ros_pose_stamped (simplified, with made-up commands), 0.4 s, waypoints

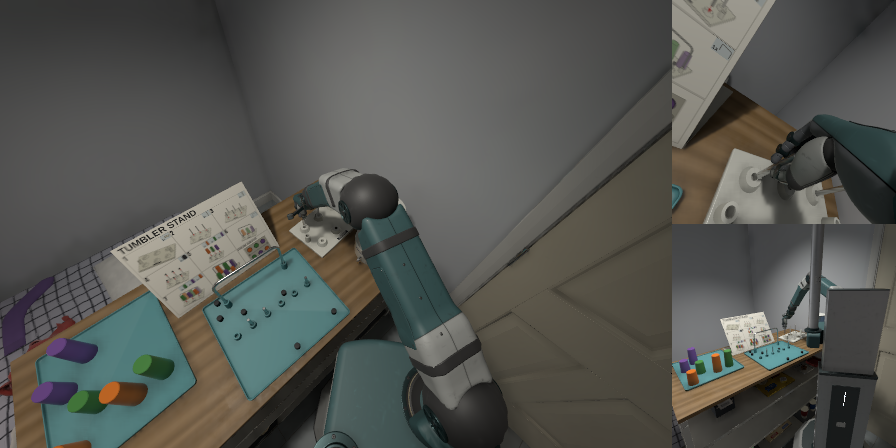R 590 438 113, 0 0 -100, 79 62 0, 0, tips 15 39 124, 24 54 125, 6 54 125. Base. Camera 13 188 862, 60 12 -79, 20 -98 0
pose: {position: {x: 0.5905, y: 0.4383, z: 0.1135}, orientation: {x: -0.438, y: -0.899, z: 0.000, w: 0.002}}
gripper: {position: 0.0002}
thumb: {thumb_x: 0.0151, thumb_y: 0.0389, thumb_z: 0.1239}
index: {index_x: 0.0240, index_y: 0.0543, index_z: 0.1249}
middle: {middle_x: 0.0060, middle_y: 0.0538, middle_z: 0.1249}
base: {forward: 0.0000, left: 0.0000, turn_left: 0.000}

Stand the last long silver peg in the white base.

pose: {position: {x: 0.5905, y: 0.4377, z: 0.1083}, orientation: {x: -0.438, y: -0.899, z: -0.001, w: 0.000}}
gripper: {position: 0.0000}
thumb: {thumb_x: 0.0153, thumb_y: 0.0466, thumb_z: 0.1217}
index: {index_x: 0.0222, index_y: 0.0491, index_z: 0.1233}
middle: {middle_x: 0.0065, middle_y: 0.0503, middle_z: 0.1232}
base: {forward: -0.0001, left: 0.0000, turn_left: 0.001}
